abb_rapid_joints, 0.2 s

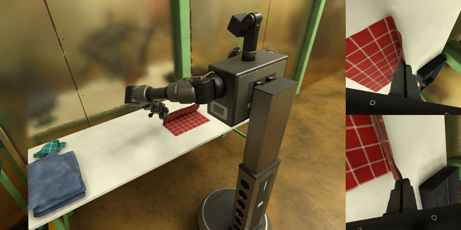R joints 83 19 -124 97 -42 -49 -109, 605 -163 128, 64 -1 -77, 77 -2 64, 2. L joints 79 38 -123 90 -4 -4 15, 605 163 133, 41 -59 -70, 69 -30 66, 2. Torso joints 875. Base. Camera -564 793 964, 73 -43 -54, -54 -84 -7
T_ROB_R: MoveAbsJ [83.4,19.5,-124.5,97.1,-41.6,-48.7,-109.3], vmax, fine, tool0;
T_ROB_R: g_MoveTo 1.7;
T_ROB_L: MoveAbsJ [78.9,37.5,-123.0,90.1,-4.4,-4.0,14.8], vmax, fine, tool0;
T_ROB_L: g_MoveTo 1.9;
Set_torso [875.3];
Set_base [0.0,0.0,0.0];

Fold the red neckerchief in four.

T_ROB_R: MoveAbsJ [80.0,19.7,-125.5,98.9,-39.0,-54.3,-110.5], vmax, fine, tool0;
T_ROB_R: g_MoveTo 0.5;
T_ROB_L: MoveAbsJ [76.8,37.9,-124.0,92.6,-3.5,-8.6,9.7], vmax, fine, tool0;
T_ROB_L: g_MoveTo 0.0;
